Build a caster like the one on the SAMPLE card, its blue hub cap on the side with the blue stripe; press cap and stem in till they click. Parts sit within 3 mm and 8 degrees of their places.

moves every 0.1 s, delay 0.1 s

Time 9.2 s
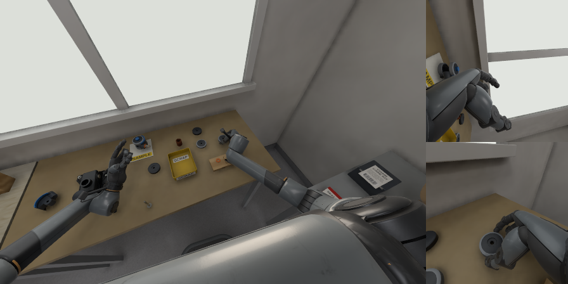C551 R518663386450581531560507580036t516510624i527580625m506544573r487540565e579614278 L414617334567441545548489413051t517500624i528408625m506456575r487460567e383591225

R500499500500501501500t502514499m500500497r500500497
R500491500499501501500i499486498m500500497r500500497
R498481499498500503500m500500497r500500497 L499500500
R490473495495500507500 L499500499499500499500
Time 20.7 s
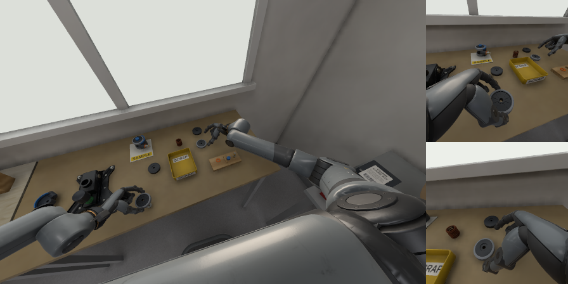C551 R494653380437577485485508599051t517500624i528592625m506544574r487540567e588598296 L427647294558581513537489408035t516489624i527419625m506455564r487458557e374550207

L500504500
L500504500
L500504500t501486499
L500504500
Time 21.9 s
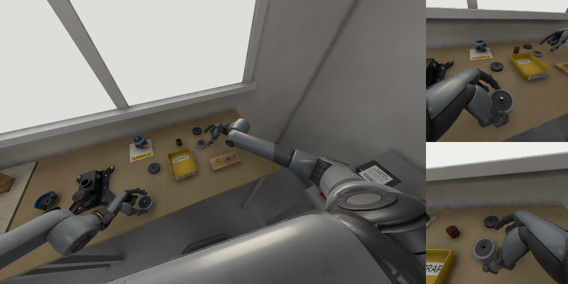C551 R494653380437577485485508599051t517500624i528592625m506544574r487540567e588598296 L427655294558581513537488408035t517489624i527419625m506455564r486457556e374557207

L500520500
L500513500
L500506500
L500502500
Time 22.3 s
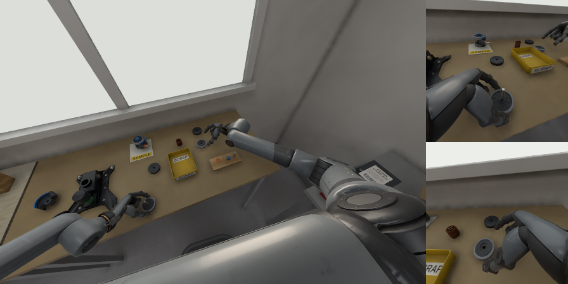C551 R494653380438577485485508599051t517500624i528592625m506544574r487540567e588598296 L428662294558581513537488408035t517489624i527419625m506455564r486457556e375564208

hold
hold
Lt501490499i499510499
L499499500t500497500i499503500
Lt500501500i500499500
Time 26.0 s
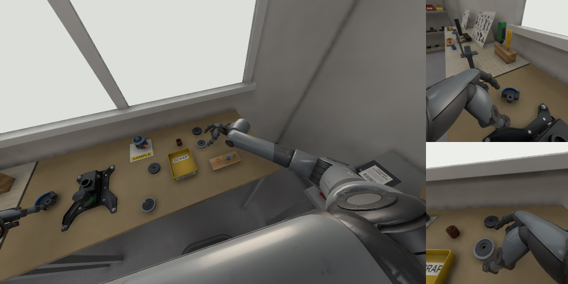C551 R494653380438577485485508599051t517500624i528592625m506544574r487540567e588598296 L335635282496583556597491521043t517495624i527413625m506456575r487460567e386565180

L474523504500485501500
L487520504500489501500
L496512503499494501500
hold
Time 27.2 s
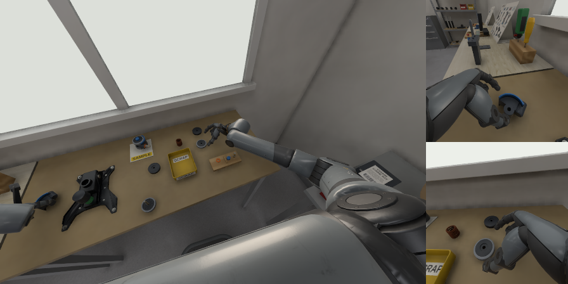C551 R494653380438577485485508599051t517500624i528592625m506544574r487540567e588598296 L324653290480583552589493545038t517492624i527418625m506456574r487459566e384582197

L499507504
hold
Lt500501500
L500500500
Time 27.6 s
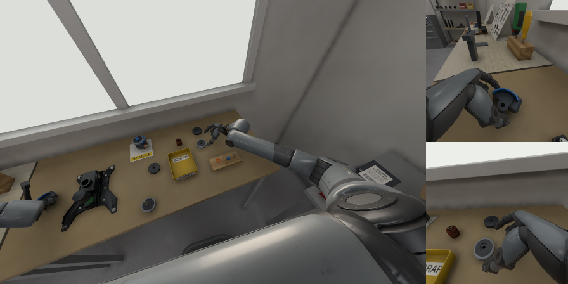C551 R494653380438577485485508599051t517500624i528592625m506544574r487540567e588598296 L323657293480583552589493545040t517492624i527416625m506456575r487459567e384585201

Lt501499500i500503500
Lt500497500i499505500
L499501500
Lt500497500i500505500
Lt500497500i500505500
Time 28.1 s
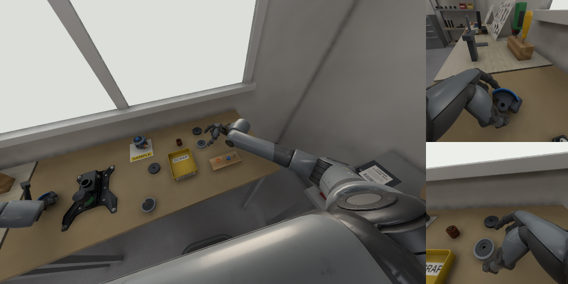C551 R494653380437577485485508599051t517500624i528592625m506544574r487540567e588598296 L323657293480583552589493545036t517490624i527420625m506456575r487459567e384585201

L500500501i499505500
L500501501t500497500i500505500
Lt500497500i500505500
L500501501t500496500i500502500
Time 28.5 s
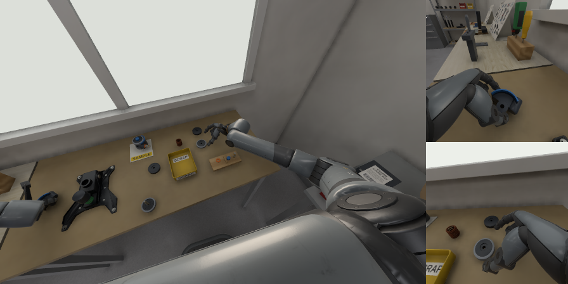C551 R494653380437577485485508599051t517500624i528592625m506544574r487540567e588598296 L323657293480583552589493545031t517488624i526425625m506456575r487459567e384586201

Lt500495499i499505499r500500499
Lt501489499i499510498m500500497r500500497
Lt501485498i499516496
Lm500500497r500500497
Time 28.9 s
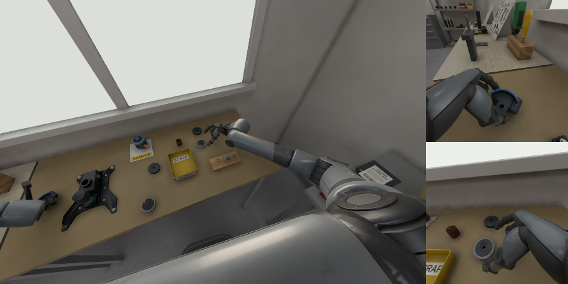C551 R494653380437577485485508599051t517500624i528592625m506544574r487540567e587598296 L323657294480583552589493545028t517486623i526427625m506456574r487459566e384586201

L500499500t502483498i499516496m500500497r500500497
L500490500500501500500m500500497r500500497
L500479499500503500500m500500497r500500497e497489491
L504466498500509500500m500500497r500500497e495477483
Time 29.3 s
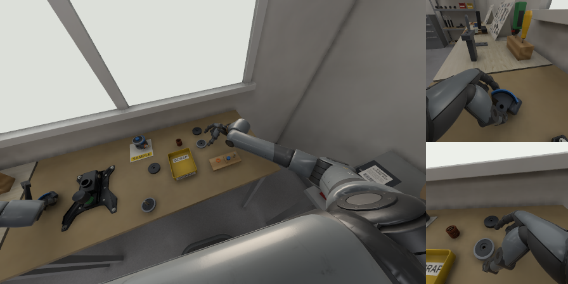C551 R494653380438577485485508599051t517500624i528592625m506544574r487540567e588598296 L323656294480583553589493545027t516486623i526428625m506456570r487459562e384585201

L511459498500515500500e495466476
L522458498500518500500m500500497r500499497e497462475
L533464498500519500500e501464474
L541472498500520500500m500500497e504468476
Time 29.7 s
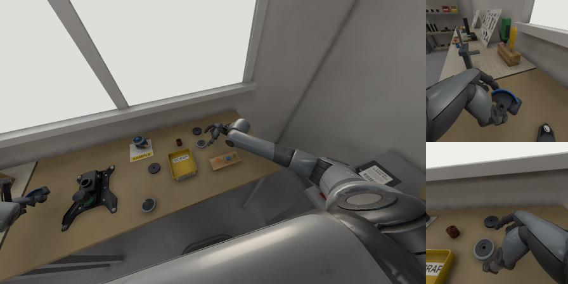C551 R495653380437577485485508599051t517500624i528592625m506544574r487540567e588598296 L328640293490583555596493527027t516486624i526428625m506456567r487459558e382573192

L545478499500520500500m500499498r500499499e507474476
L548483498500519499500
L548487499500519499500
L547491504500519500500
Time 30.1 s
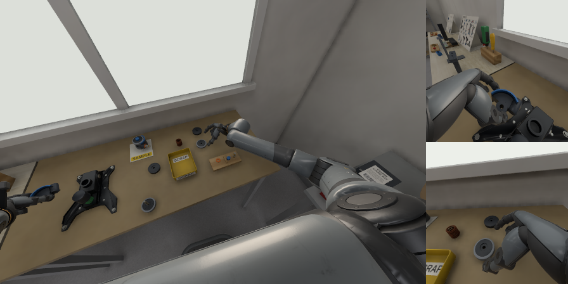C551 R494653380437576485485508599051t517500624i528592625m506544574r487540567e588598296 L347630292507583555600493499028t516486624i526428625m506455564r486458557e384561182

L546493512501519500500
L543496522501519499500
L541499530500519499500
L541501531500519500500
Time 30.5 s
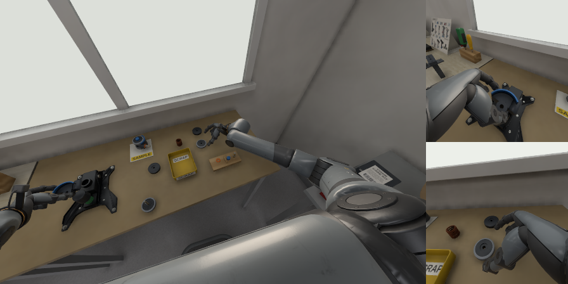C551 R494653380437577485485508599051t517500624i528592625m506544574r487540567e587598297 L368627297522583552595493471028t516486624i526428625m506455564r486458557e384556181

L543503526500519500500
L546506513500518499500
L548508500500518500500t504483498e495491511
L548510489500517500500e498493505
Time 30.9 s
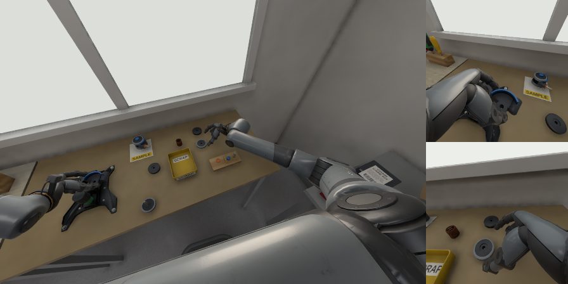C551 R495653380438577485485508599051t517500624i528592625m506544574r487540567e588598296 L387628307535583543584493446028t516486624i526428625m506455564r486458557e379552192

L546512483500516499500
L542515478500515499500
L535516475500513500500
L525514477500509500500
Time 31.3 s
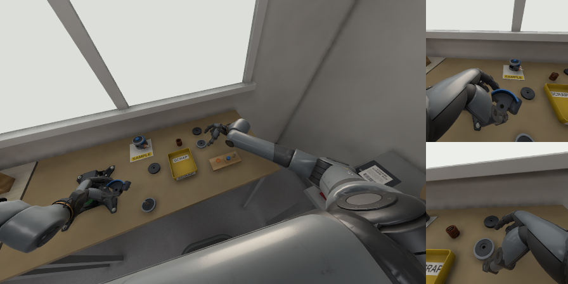C551 R494653380437577485485508599051t517500624i528592625m506544574r487540567e587598296 L407633300545583534568493427028t517486624i526428625m506455564r486458557e379550192

L516509483500505499500
L508505491500503499500
hold
hold
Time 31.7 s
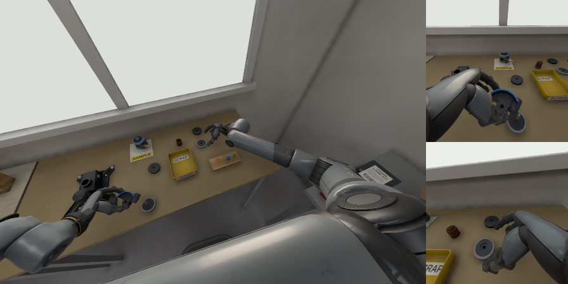C551 R494653380437577485485508599051t517500624i528592625m506544574r487540567e587598297 L415638293548583529561493421028t517486624i526428625m506455564r486458557e380551188

hold
L508501503
L517503506499499499500
L523505510
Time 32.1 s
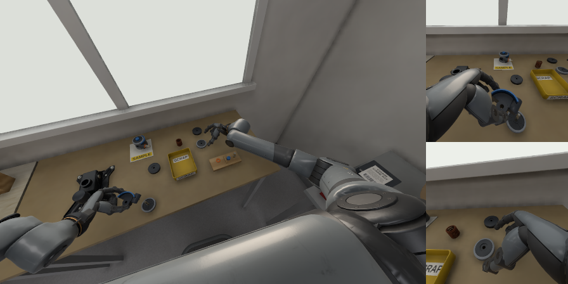C551 R494653380437577485485508599051t517500624i528592625m506544574r487540567e588598296 L416638293548583529561492421028t517486624i526428625m506455564r486458557e380552189

L524506510499500499500
L518510507499500499500
L508513503
L502509501
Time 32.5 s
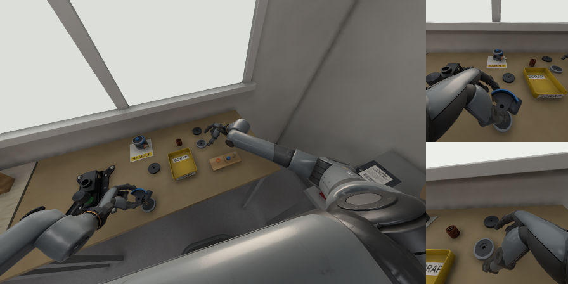C551 R494653380438577485485508599051t517500624i528592625m506544574r487540567e588598296 L425642296549582528561490421028t517486624i526428625m506455564r486458557e381565190

hold
hold
hold
L500501500
L500502500
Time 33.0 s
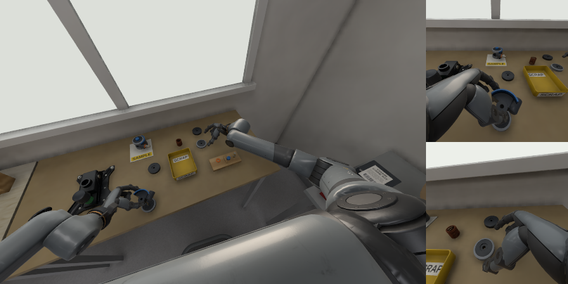C551 R494653380437577485485508599051t517500624i528592625m506544574r487540567e587598296 L426644297550582528561490422028t517486624i526428625m506455564r486458557e381568190

L500503500
L500504500
L500504500
L500505499
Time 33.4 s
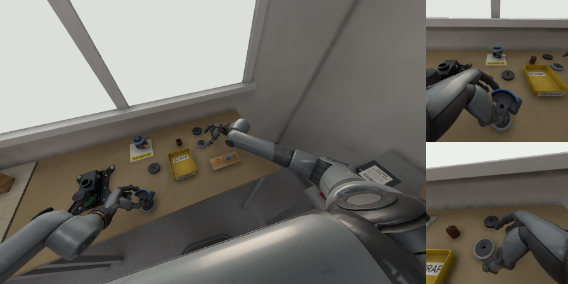C551 R494653380437577485485508599051t517500624i528592625m506544574r487540567e588598296 L426645297550582528561490421028t517486624i526428625m506455564r486458557e382569190

L500499500
hold
L500498500
hold
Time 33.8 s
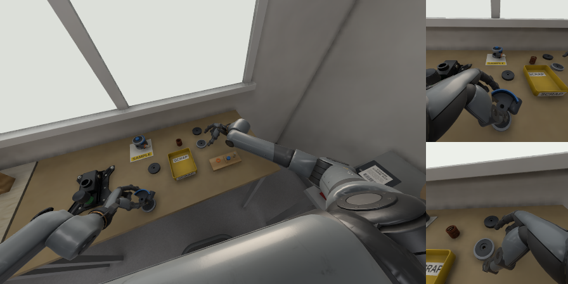C551 R494653380437577485485508599051t517500624i528592625m506544574r487540567e588598296 L426645297550582528561490422028t517486624i526428625m506455564r486458557e382569190

hold
hold
L496493501
L491485501
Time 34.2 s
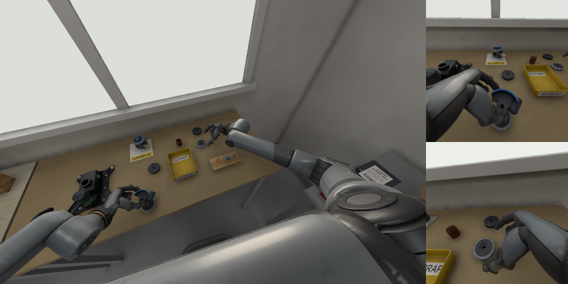C551 R494653380437577485485508599051t517500624i528592625m506544574r487540567e588598296 L426645297549582528561490422028t517486624i526428625m506455564r486458557e382569190

L481482497
L474484492499501500500
L478491489
L486497488
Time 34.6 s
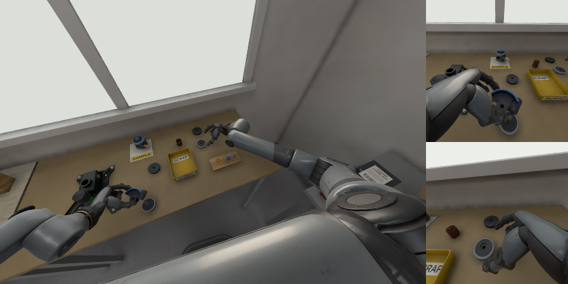C551 R494653380437576485485508599051t517500624i528592625m506544574r487540567e587598296 L418638295549583527561489421028t517486624i526428625m506455564r486458557e379554192

L493500492
L498500497
hold
hold
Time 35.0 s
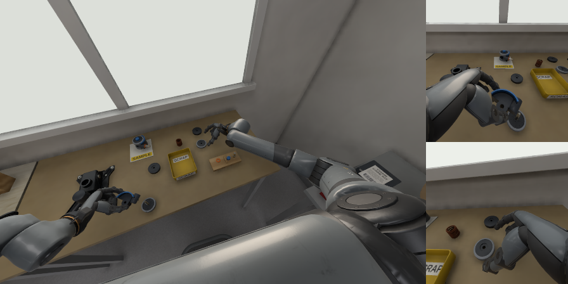C551 R494653380437576485485508599051t517500624i528592625m506544574r487540567e587598296 L415638292550583527560489421028t517486624i526428625m506455564r486458557e379547191

L508502504
L517504507
L524505510
L525507510
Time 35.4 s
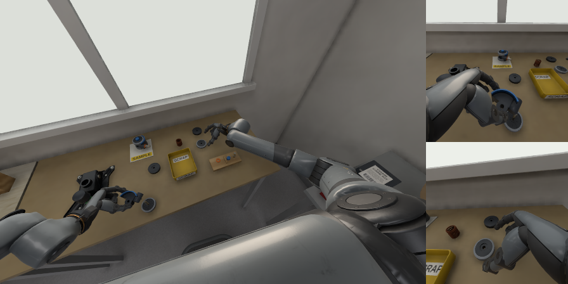C551 R494653380438577485485508599051t517500624i528592625m506544574r487540567e588598296 L418639294550583527561489421028t517486624i526428625m506455564r486458557e379552191

L519511508
L510513504
L503509501
hold
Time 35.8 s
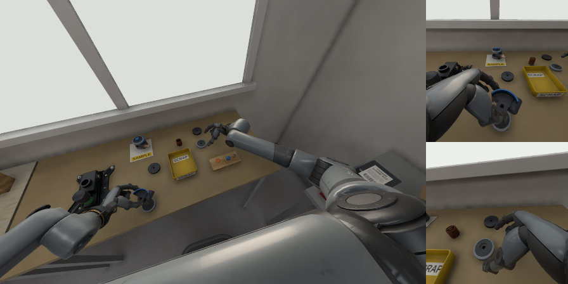C551 R494653380438577485485508599051t517500624i528592625m506544574r487540567e587598296 L426643297550583527560489421028t517486624i526428625m506455564r486458557e380566191

hold
hold
L500501500
L500503499
L500504499
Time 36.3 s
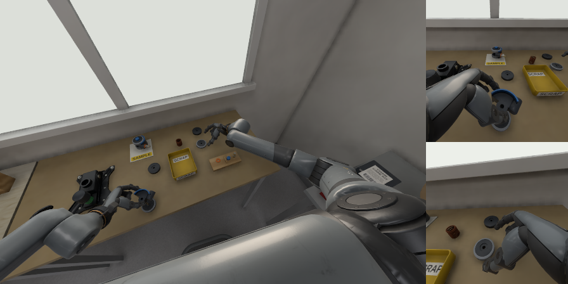C551 R494653380437577485485508599051t517500624i528592625m506544574r487540567e587598296 L426644297550583527560489421028t517486624i526428625m506455564r486458557e381567191

L499504500
L499503500
L500504500
hold
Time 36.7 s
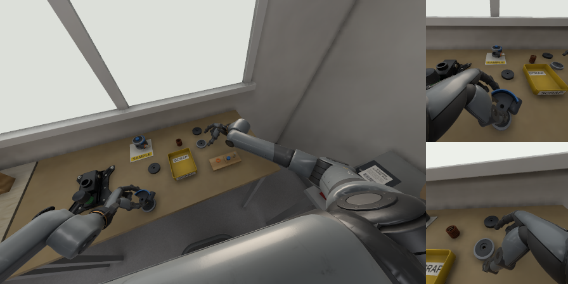C551 R494653380437577485485508599051t517500624i528592625m506544574r487540567e588598296 L426646297550583527560489421028t517486624i526428625m506455564r486458557e381568191

L500501500
hold
hold
L500506500501500499500
L500513500
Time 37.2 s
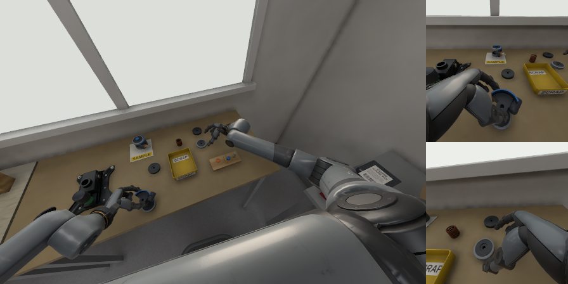C551 R494653380437577485485508599051t517500624i528592625m506544574r487540567e587598296 L426647297550582527560489421028t517486624i526428625m506455564r486458557e381569191

L500518500
L500519500
L500515500
L500509500
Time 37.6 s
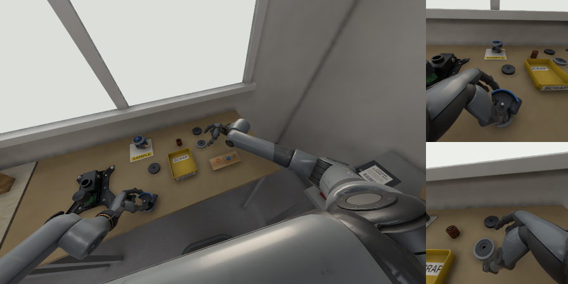C551 R494653380438577485485508599051t517500624i528592625m506544574r487540567e588598296 L426655297550582527560489421028t517486624i526428625m506455564r486458557e383574191

L500504500
L500501500
hold
hold
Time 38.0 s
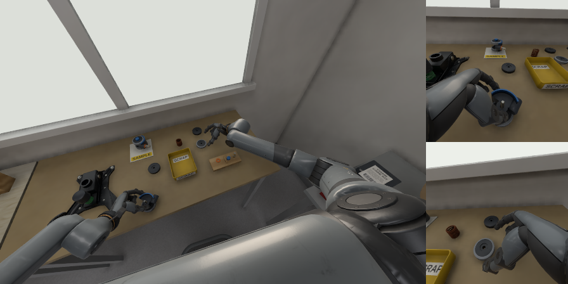C551 R494653380437577485485508599051t517500624i528592625m506544574r487540567e587598296 L426656297550582527560489421028t517486624i526428625m506455564r486458557e384576191

hold
Lt502484498i499513498
Lt501493500i500502501m500500501
Lt501506502i501488503m500501505r500501503
Lt500521500i502473500m500501508r500502506
Lt500526498i503471497m500499507r500502507
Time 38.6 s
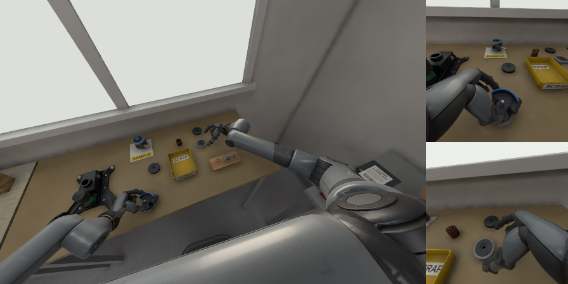C551 R494653380437577485485508599051t517500624i528592625m506544574r487540567e587598296 L426656297550582527560489421029t517485624i526424626m506455565r487458557e383576191

Lm500500506r500502507
Lt500511497m500500504r500500505
hold
hold
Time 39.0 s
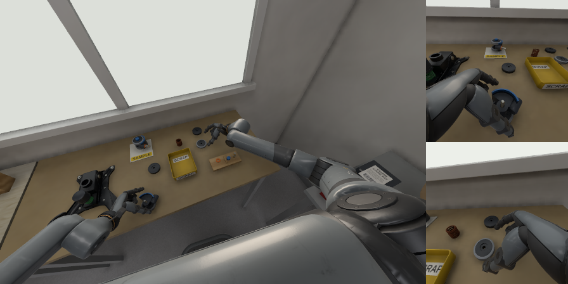C551 R494653380437577485485508599051t517500624i528592625m506544574r487540567e588598296 L426656297550582527560489421067t517511623i529398625m506456574r487460566e384576191

hold
hold
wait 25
R496505499t500501500i500499500
R491512499t500506500i499494500m500500499r500500499
